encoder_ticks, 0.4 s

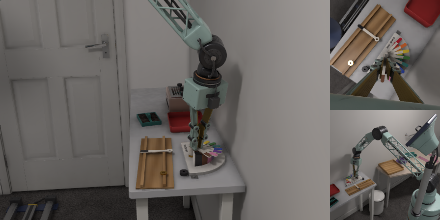R joints -8 60 79 16 46 -120, 914 197 79, -9 18 -98, 89 45 0, 10. Torso joints 220. Base. Camera 722 -995 649, 7 93 -35, 100 -8 -2
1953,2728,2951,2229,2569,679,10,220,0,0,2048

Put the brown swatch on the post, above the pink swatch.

1953,2730,2949,2230,2571,680,17,220,0,0,2048
